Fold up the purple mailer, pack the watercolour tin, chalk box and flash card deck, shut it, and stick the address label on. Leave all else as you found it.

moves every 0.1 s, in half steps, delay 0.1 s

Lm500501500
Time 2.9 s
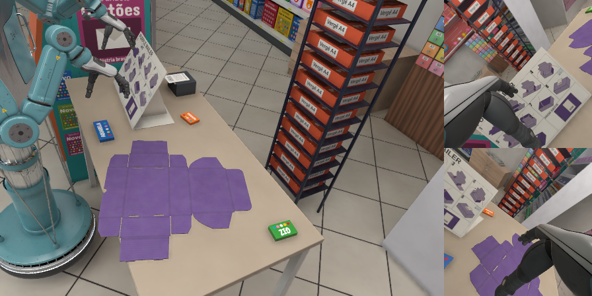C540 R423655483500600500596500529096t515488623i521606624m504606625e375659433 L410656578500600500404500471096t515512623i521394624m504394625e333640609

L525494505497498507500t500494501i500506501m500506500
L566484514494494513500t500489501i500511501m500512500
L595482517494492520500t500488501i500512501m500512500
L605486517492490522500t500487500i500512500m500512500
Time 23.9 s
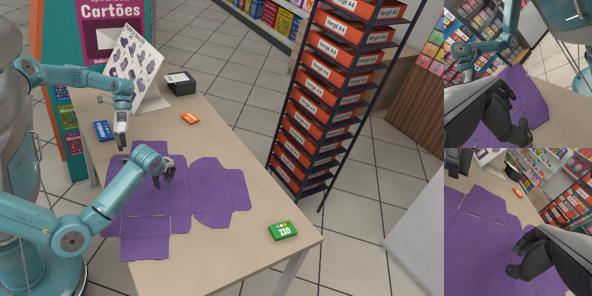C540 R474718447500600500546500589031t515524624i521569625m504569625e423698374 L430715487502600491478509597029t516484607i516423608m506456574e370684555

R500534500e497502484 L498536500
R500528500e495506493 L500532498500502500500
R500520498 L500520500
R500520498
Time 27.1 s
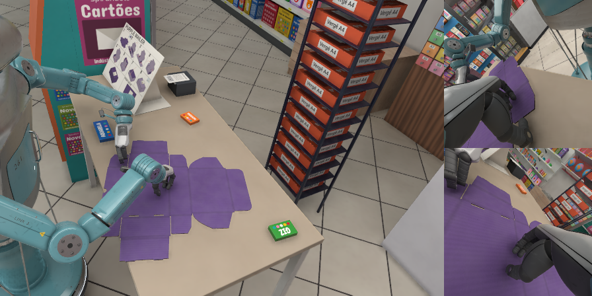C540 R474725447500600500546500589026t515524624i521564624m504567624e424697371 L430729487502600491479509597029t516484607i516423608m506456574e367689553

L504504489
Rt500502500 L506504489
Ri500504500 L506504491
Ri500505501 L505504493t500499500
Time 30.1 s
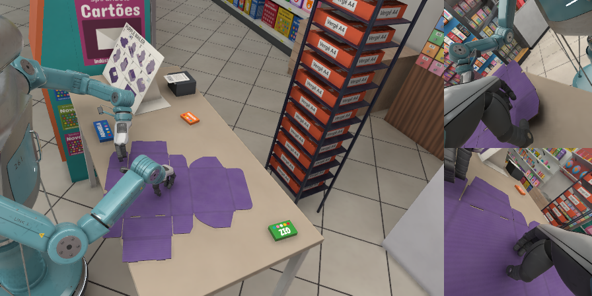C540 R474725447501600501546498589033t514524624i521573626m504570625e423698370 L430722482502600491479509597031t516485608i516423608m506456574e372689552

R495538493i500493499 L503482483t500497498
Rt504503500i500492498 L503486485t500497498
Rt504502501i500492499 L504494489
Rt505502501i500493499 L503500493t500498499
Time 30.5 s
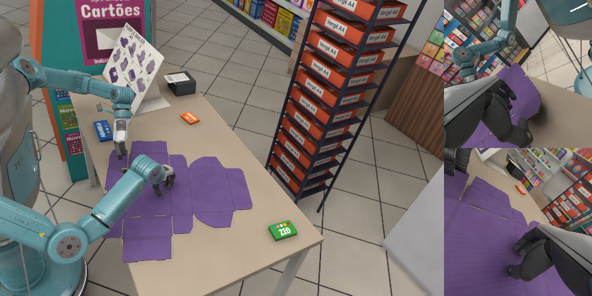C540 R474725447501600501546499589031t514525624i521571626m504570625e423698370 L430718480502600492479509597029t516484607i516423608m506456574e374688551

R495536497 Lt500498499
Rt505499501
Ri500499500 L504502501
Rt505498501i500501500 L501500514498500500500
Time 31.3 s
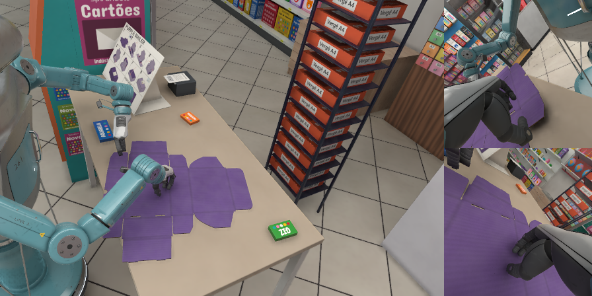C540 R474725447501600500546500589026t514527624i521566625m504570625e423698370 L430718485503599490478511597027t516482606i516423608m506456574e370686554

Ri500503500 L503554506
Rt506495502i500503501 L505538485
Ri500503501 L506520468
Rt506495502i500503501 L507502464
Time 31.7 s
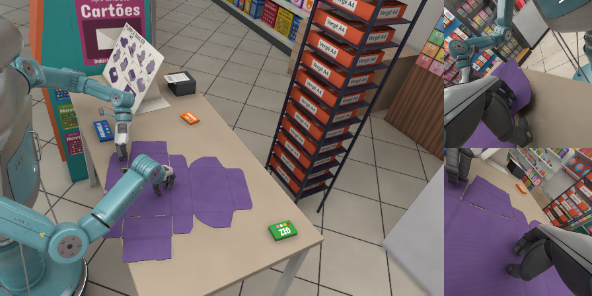C540 R474725447501600500546500589027t514526624i521568625m504569625e423698370 L429728486502599489478511597029t516483607i516423608m506456574e367689553

Rt506494501 L507488464
Ri500503501 L508474466
Rt506493501 L507460464
Ri500504501 L508458456
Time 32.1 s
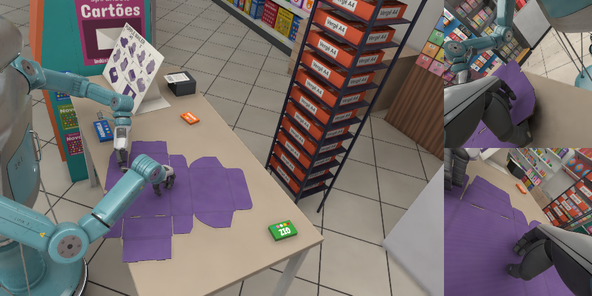C540 R474725447501600500546500589028t515526624i521568625m504570625e423698370 L431726479503599490478511597029t516484607i516423608m506456574e371691550

L512460443
Ri500505501 L512474433
Rt507493502 L513492428
Ri500506501 L511514431
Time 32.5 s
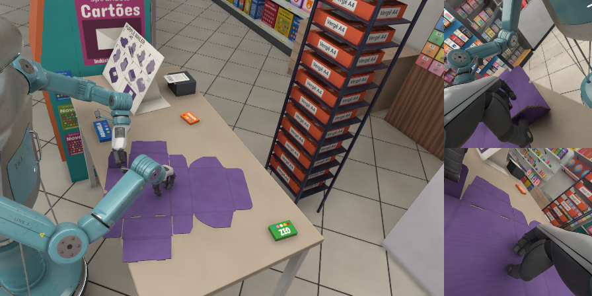C540 R474725447501600500546499589028t515525624i521567625m504570625e423698370 L432718468502599490478511597029t516484607i516423608m506456574e381693545

L511532437t500500499
Rt507492502 L509542451
L506542468
Ri501505501 L505530485
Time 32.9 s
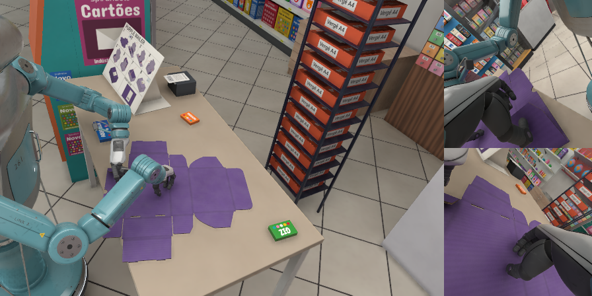C540 R474725447501600500546500589028t515526624i521569625m504570625e423698370 L434722456502599490478510597029t516484607i516423608m506456574e387698536

Rt507491502 L503516493
L501486506498500500500
L498450521496502501500
Rt506490501 L487426539487504498500
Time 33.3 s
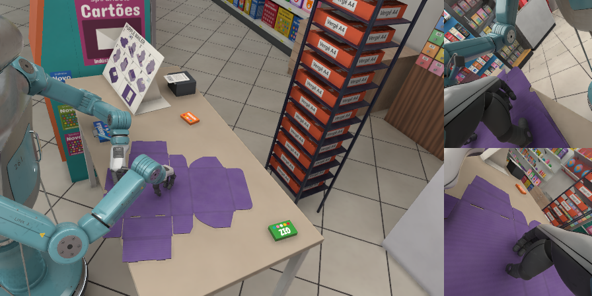C540 R474725447501600500546500589029t515526624i522570626m504570625e423698370 L434725453502599489478511597029t516483607i516423608m506456574e386700534

Ri500504500 L473424552477508496500
L449450542477508496500
L428482520485506497500
Rt506490502i499503501 L433518502
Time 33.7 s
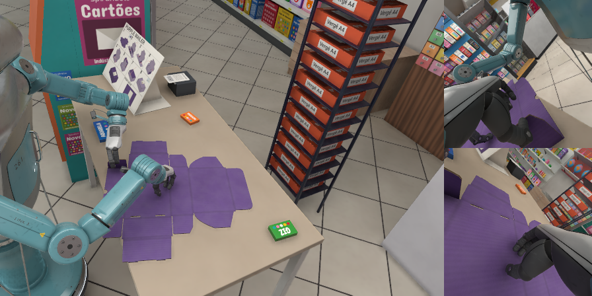C540 R474725447501600500546499589030t515525624i522570625m504570625e423698370 L430712460504598479482522596029t516483607i516423608m506456574e379694544

L455546498
Ri499502501 L488552500
L515542503
L531514504
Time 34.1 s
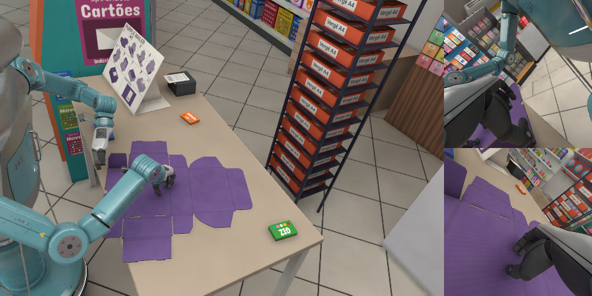C540 R474725447501600500546499589030t515525624i521570626m504570625e423698370 L418718461505597474484526595029t516483607i516423608m506456574e369696548

L535482504
Ri500502500 L538464505
L542462506t499500500
L548466507t498500500
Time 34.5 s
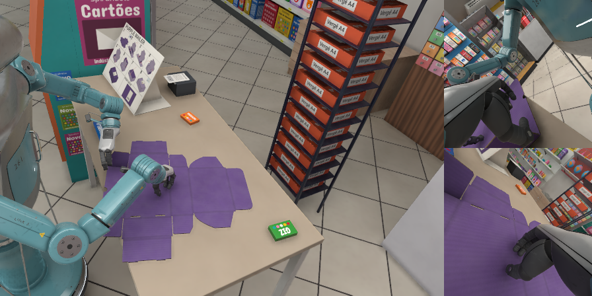C540 R474725447501600500546499589030t515525624i521570626m504570625e423698370 L424716462504597474484526595029t518483607i516423608m506456574e373696546

Rt507489501 L552470508t497500500
Ri501501500 L556476508t496500500
Ri501500501 L559484509t495500500
L561494509
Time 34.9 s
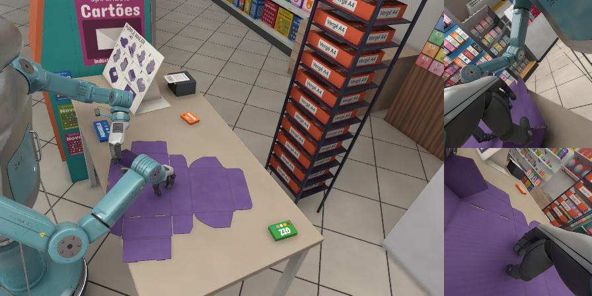C540 R474725447501600500546499589031t515525624i521570625m504570625e423698371 L433710463504597475484526595029t519483607i516423608m506456574e381694544

L561502509t495501500
Rt507490502 L558512507
Rt506492502 L556520508t496501500
Rt505493502 L542520506
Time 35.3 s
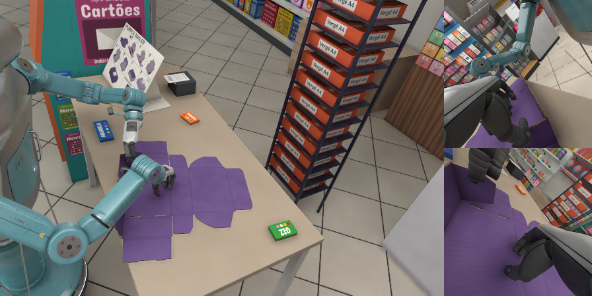C540 R474725447501600501546498589034t517521624i521570626m504570625e423698370 L444709464504597475484526595029t515483607i516423608m506456574e388693540

Rt503495501
Rt502497501i500499499 L506508501t500501500
Rt501499500
Rt500500501 Lt501501500
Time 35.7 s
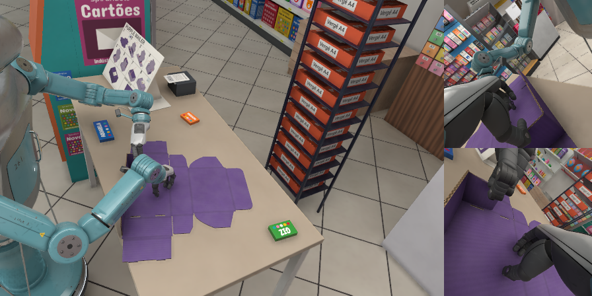C540 R474725447501600500546500589036t519519625i521570626m504570625e423698371 L449710465504597475484526595029t513483607i516423608m506456574e391693538

Rt500500501 L496502499t502501500
Rt500501501 L476492490498498502500
Rt500502500 L467480488500494502500t502501500
Rt499503500 L491474504507488503500t502501500
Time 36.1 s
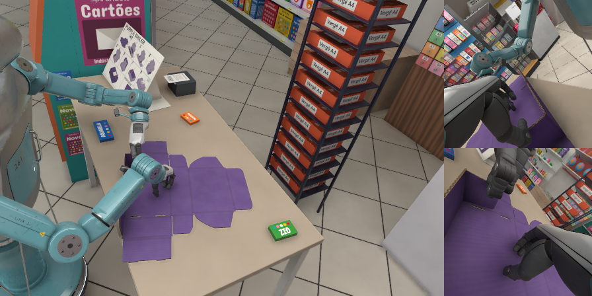C540 R474725447500600499546501589035t517520625i521569625m504570625e424697371 L447709464504597475483526595029t514484607i516423608m506456574e390693538

Rt499503500 L528476527511482504500
Rt499504500 L558496550511480504500
Rt499505499 L575518563507482503500t500499500
Rt498506499 L582528568505482503500
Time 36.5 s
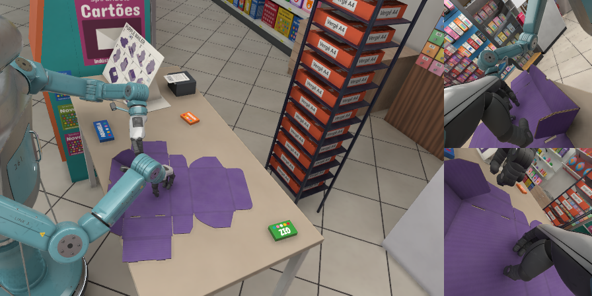C540 R474725447500600499546501589034t517520625i521570625m504570625e424697371 L450705469505598482472519594030t516484607i516423608m506456574e391689540

L582530568507480503500
Rt498507499 L582530566506480501500
Rt498508499 L581532564506482501500
Rt497509499 L580544558507486503500
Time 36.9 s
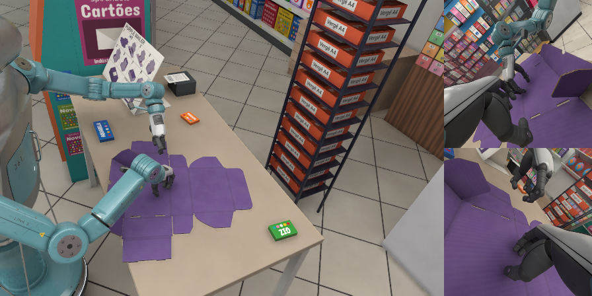C540 R473725447500600500546501589034t517520625i521570625m504570625e423698371 L467711483505599486459515590029t516483607i516423608m506456574e395687539

Ri500499501 L574558547507490503500
Rt497510499m500499500 L559568532507494503500
Rt497511499 L542570519506498501500
L526558507
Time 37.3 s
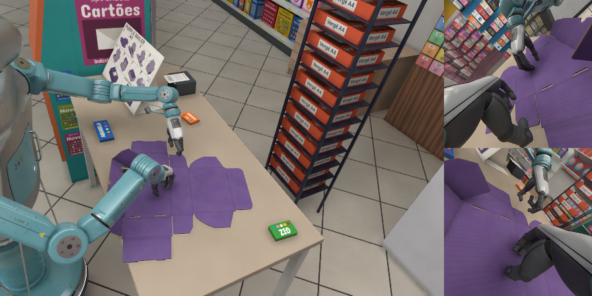C540 R473725447500600500546500589034t516520625i521569626m504570625e423698370 L481721494504599490452510587029t516483607i516423608m506456574e402685532

Rt497513498i500499500 L511540502
Rt496513498 L504522501
Rt496514498
hold
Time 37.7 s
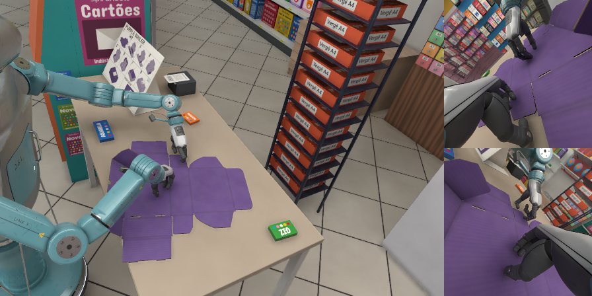C540 R473725447500600500546500589034t516521625i521570626m504569625e423698370 L484730495504600492452509587029t516483607i516423608m506456574e404686529

Rt496515498
Rt496515497
Rt496515497
Rt496516496
L504506499
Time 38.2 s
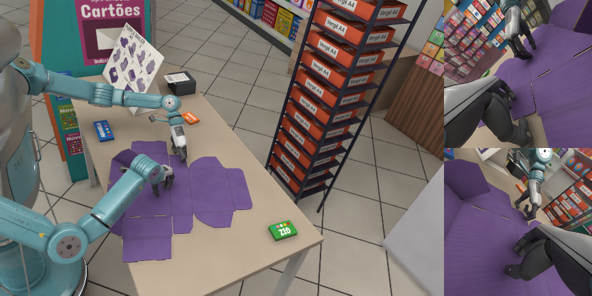C540 R473725447500600500546500589030t515524625i521570626m504569625e423698370 L484730494504600492452509587029t516483607i516423608m506456574e404686529

Ri501499500
Rt501500500m500501500
Rt502491503i501502501m500502501 Lt499501500
Rt503488503
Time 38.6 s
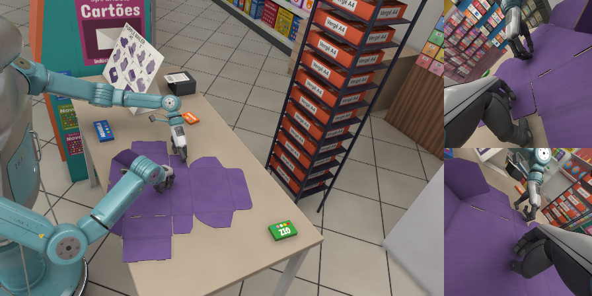C540 R474725448501600503546497589016t512537622i521567625m504568625e423699370 L484730495504600492452509587029t516483607i516423608m506456574e404686529

Rt503486503i500503501m500503501
Rt503484503i500504501m499503501 L504506497
Rt504483503 L504506491
Rt504482503i500505501 L504506487
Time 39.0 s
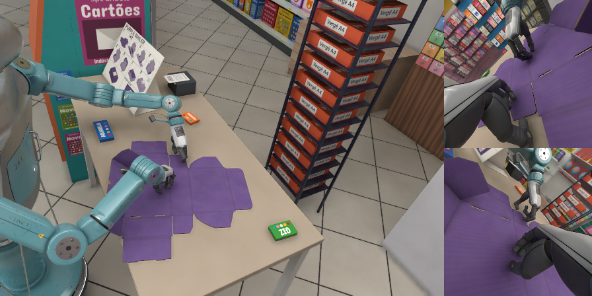C540 R474725448501600502546497589019t513533622i521567625m504568625e423698370 L484730494504600492452509587029t516484607i516423608m506456574e404686529

Rt504481503m500503501 L503506485
Rt504481503i500505502 L504506489
Rt504481503i499505502m500503502
Rt504481503i499506502 L503506493
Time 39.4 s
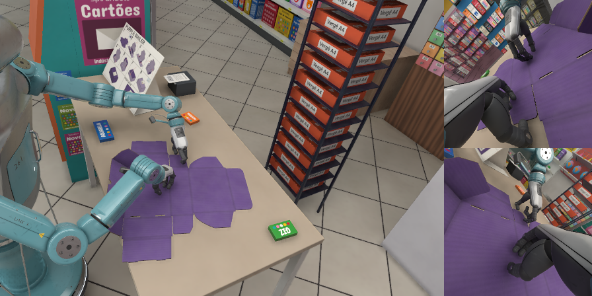C540 R474725448501600501546498589024t515529623i521567625m504569625e423698370 L484730493504600492452509587031t515485607i516423608m506456574e404686528

Rt504481502i500507501 Lt502498499
Ri500507501
Rt503483502i500507501 Lt502497499
Lt502497499
Rt503483502
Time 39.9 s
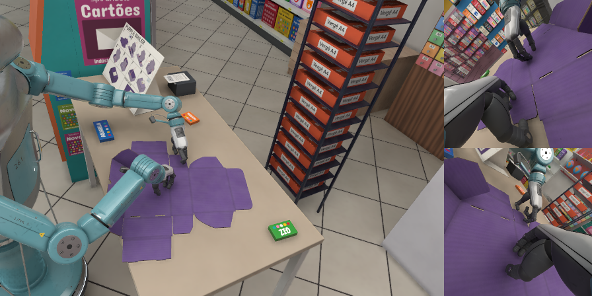C540 R474725448501600501546498589029t515525624i521568626m504569626e423698370 L485730493504600493452509587030t515485607i516423608m506456574e404686528

Ri500506501m500502500
hold
L502504491t502498499
Rt502485502m500499500 L503498493
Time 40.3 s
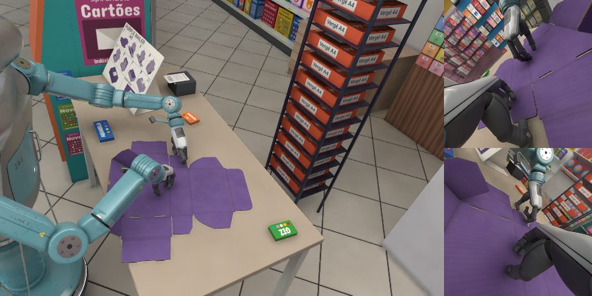C540 R474725448501600501546499589033t516523624i521570626m504571626e423698370 L485730493504600492452509588029t516484607i516423608m506456574e404686528

L503492493
Rt502487501i501504500 L504486491
Rt502489501i501501500 L504484489
L504482487
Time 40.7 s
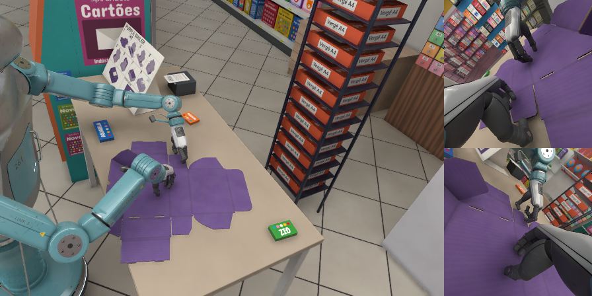C540 R474725448501600500546500589036t516521625i521573626m504570626e423697371 L485728492504600492452509588029t516483607i516423608m506456574e404686528

Rt501491501i500499500 L504480487
Rt501492500i500499499 L503480485
Rt501494500i500498499 L505480485
Rt501495500 L505480483
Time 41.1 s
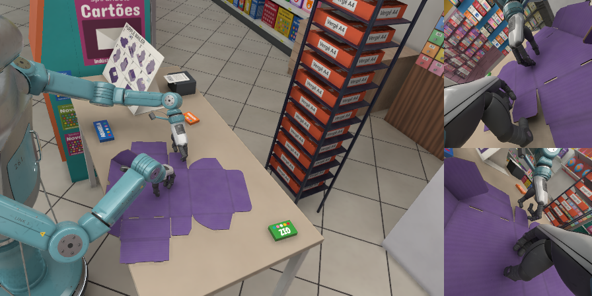C540 R474725448500600500546500589037t516519625i521572626m504570626e424697371 L485724491504600492452509588029t516483607i516423608m506456574e405685528

Rt501496501i500498500 L505480483
Rt501498501i500498500 L505482483
Rt501499501i500497500 L505486485
Rt501500501m500499500 L504494489t500500499
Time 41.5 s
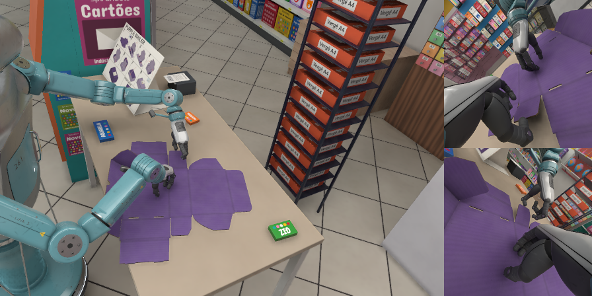C540 R474725448500600500546500589037t516519625i521571625m504570626e423697371 L485720489504600492452509587028t517483606i516423608m506456574e406683528

Lt499500500
Rt500501500m500499499
Rt500501500i500501500 Lt500501500
Rt500502500
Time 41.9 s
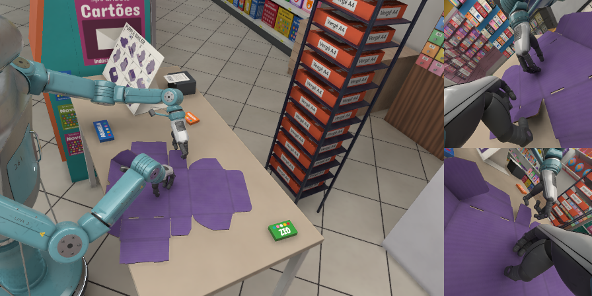C540 R474725447500600499546500589034t515520625i521569625m504570626e424697371 L485718487504600492452509587028t516483606i516423608m506456574e406683528

Rt500503500 L504502501
Rm500500501 L503500514
Rt500504501 L500498535498500498500
L498516543
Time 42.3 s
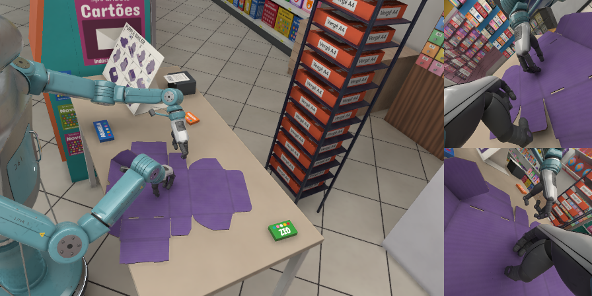C540 R474725447500600500546500589033t515521625i521569625m504569625e423698371 L485718488504600492452509588029t516483607i516423608m506456574e406683528

Rt500505500 L497542537
L502556520
Rt500505499 L505554503
Rt500506500 L507538482
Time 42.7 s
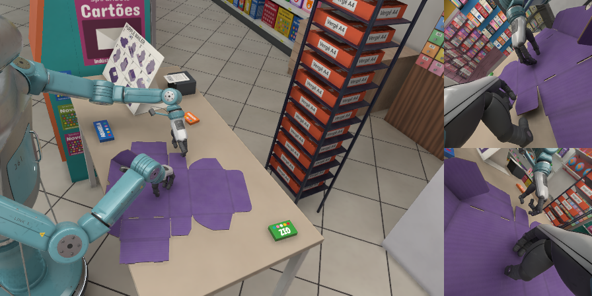C540 R474725447500600499546501589033t515522625i521570625m504569625e424697371 L484724495505599491452510587029t516483607i516423608m506456574e404685530

L508520468
Rt500507500 L509502462
Rt500507499 L507486464
Rt500508499 L507472464
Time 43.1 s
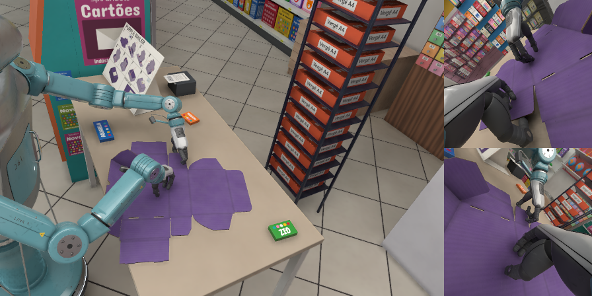C540 R474725447500600499546501589033t515522625i521570625m504569626e423697371 L485728490505599491453510587029t516483607i516423608m506456574e405687527

L509460462t499500500
L511458451
Rt500509498m500500499 L513462439
L513482428
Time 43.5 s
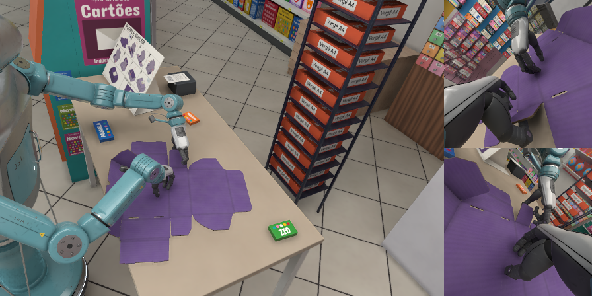C540 R474725447500600499546501589033t515522625i521570625m504569625e423697371 L486720481505599491452510587029t516484607i516423608m506456574e407685524

Rt500510498 L515500426
Ri499499501m500500501 L514524432
L514540444
Rt500511499 L511546459t501500500
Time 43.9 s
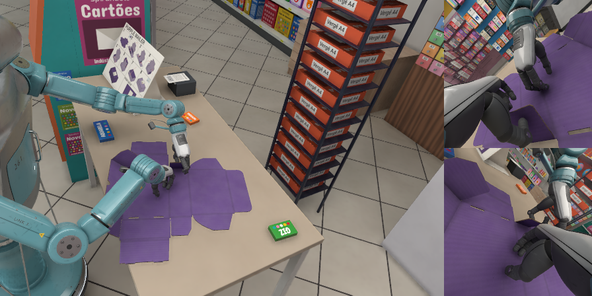C540 R473725447500600500546500589033t515522624i521570625m504569625e423698370 L488718468505599491453510587029t515484607i516423608m506456574e412684516

L507542474
Rt500511499 L506530487
Rt501511498 L506512497
Rt501511498 L503474514498500498500
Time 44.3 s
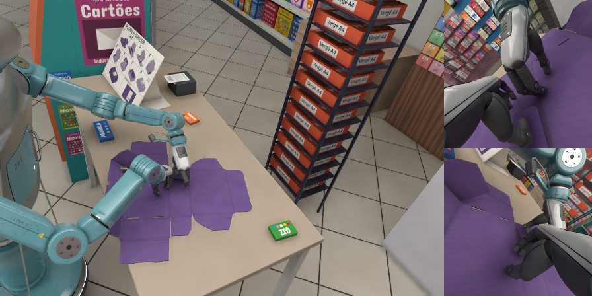C540 R473725447500600501546499589031t515523625i521569626m504569626e423698370 L489727460505599491453510587029t516484607i516423608m506456574e412687511

L498432535496500499500e498478541
Rt501512498i501500500 L493414558496500499500
L488422576498502498500
L474450588500508500500
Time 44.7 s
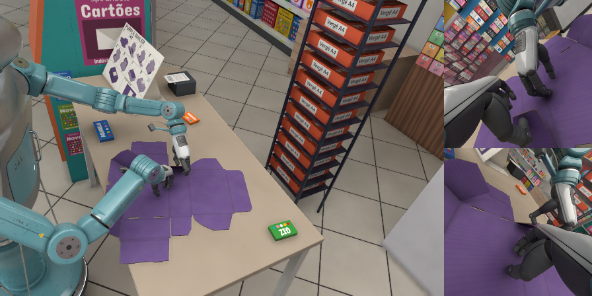C540 R473725447500600501546499589031t515523625i521569626m504569626e423698370 L489717464506599489453512587029t516484607i516423608m506456574e412683518

L459480597503514504500
L445504596503518506500
Rt500512498i500499500 L435514589503520504500
Ri500499499 L428522585502520502500
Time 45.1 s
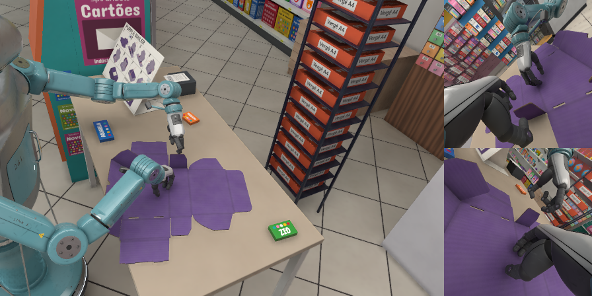C540 R473725447500600500546500589031t515523625i521570626m504569626e423698370 L480708485505599490460511591029t516484607i516423608m506456574e405682531

Rm500500499 L426526583502520502500
Rt500513497 L425534579503518504500
Rt500512498 L428544573501516504500
Ri500500501 L439560556500512502500
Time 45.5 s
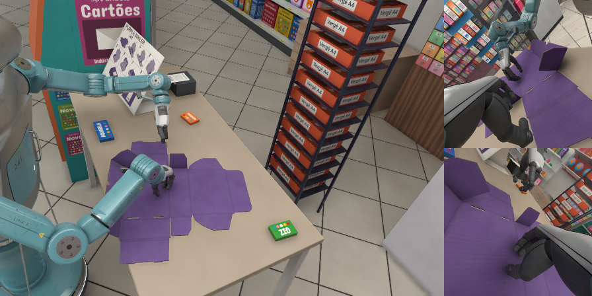C540 R473725447500600500546501589030t515524624i521569625m504569625e423698370 L464713503503600491473509596029t516484607i516423608m506456574e392684543

Rm500500501 L454576537e448516524
L473572517
L491556508
L502532502
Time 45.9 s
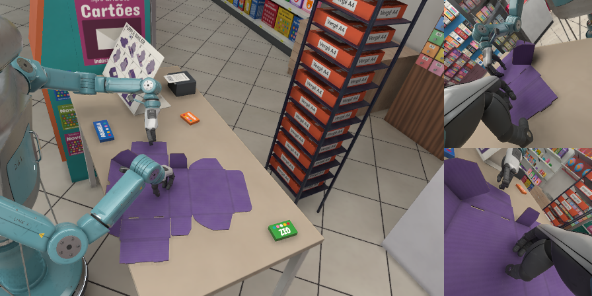C540 R473725447500600500546500589030t515524624i521568625m504569625e423698370 L453726511502600491478509597029t516484607i516423608m506456574e381688548

Ri499501500 L504514501
Ri499502500
Rm500501500
hold
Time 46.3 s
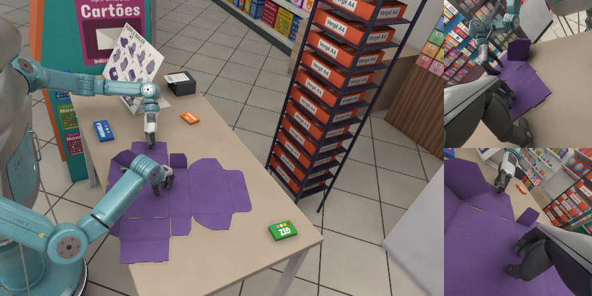C540 R473725447500600500546500589030t515524624i521569625m504569625e423698370 L452729511502600491478509597029t516484607i516423608m506456574e380689548

Ri500502501 L504504499
L505504495
L504504491
L506504489
L504506491
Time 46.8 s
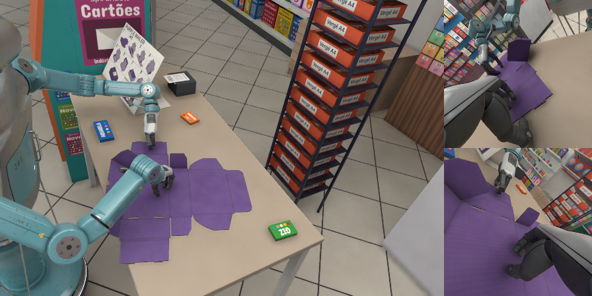C540 R473725447500600500546500589030t515524624i521569625m504570625e423698370 L453729510502600491478509597029t516484607i516423608m506456574e381689548

Ri501502501 L504506491
L504504491
Ri501503501 L505504493
Lt499500500
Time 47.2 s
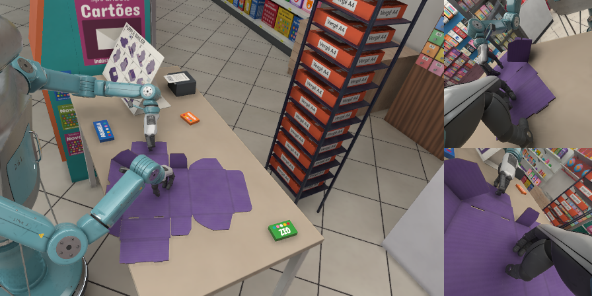C540 R473725447500600500546500589030t515524624i521568625m504570625e423698370 L453730508502600492478509597029t516484607i516423608m506456574e381690547

hold
Lt499499500
L504506497
Ri500504500
Lt499498499
L503500495502502502500
Rm500499500 L505494493507504503500
L504484491511504504500t500498499
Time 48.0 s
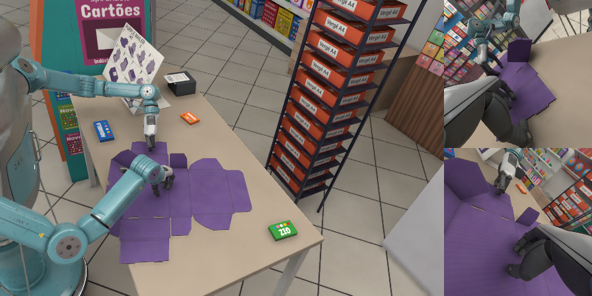C540 R473725447500600500546500589030t515525624i521569625m504570625e423698370 L453730508502600492478508597030t516484607i516423608m506456574e381689547

L506476487515502505500
L507474482519502505500t500497499
Rt499511498i501503501 L506476478521500504500
L508478476521500504500t500496498
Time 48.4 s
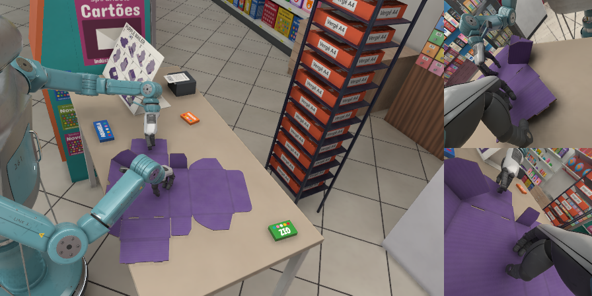C540 R473725447500600500546500589030t515525624i521569625m504570625e423698370 L453725507499600504480496598031t516485608i516423608m506456574e385687547

L507478474520500506500
L509480470520502506500t500495497
Rt499510498 L508484468519502505500
L508490466519502505500
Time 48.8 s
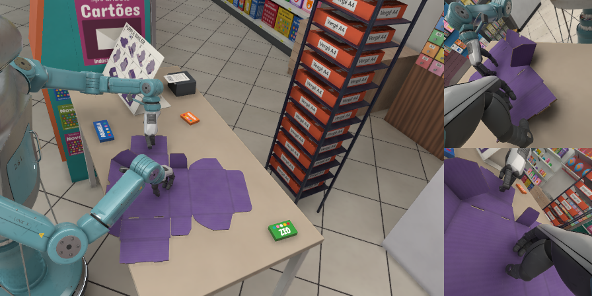C540 R473725447500600500546500589030t515525624i521569625m504569625e423698370 L453719504496598519480480596031t516485608i516423608m506456574e391683544

Ri500504501 L507494464520500506500
L507500472515500505500
Ri500504502m501499501 Lt499496498
hold
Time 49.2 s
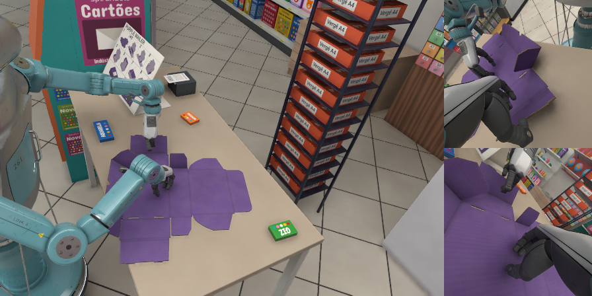C540 R473725447500600500546500589030t515525624i521569625m504569625e423698370 L454716499493594533481467592029t517483606i516423608m506456574e398681540

Rt499509499 L503512495
Rt500504500
Rt500500501i501508502m500503501 L502510502494502499500t499498499
Rt500498500 L501504524479502498500t499499499
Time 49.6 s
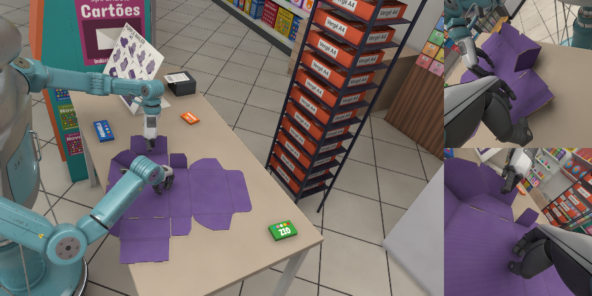C540 R474725447501600502546498589019t514533623i521566625m505567625e423698370 L454715499493594534481466592027t516482606i516423608m506456574e398681540

Rt500496501i501509501m499503500 L499502547467500496500
Rt500494501m499503500 L497508558462500493500t499501500
Rt500493501i500510501m499504500 L495522552464500493500t500503501
Rt500491502 L498542543464500493500
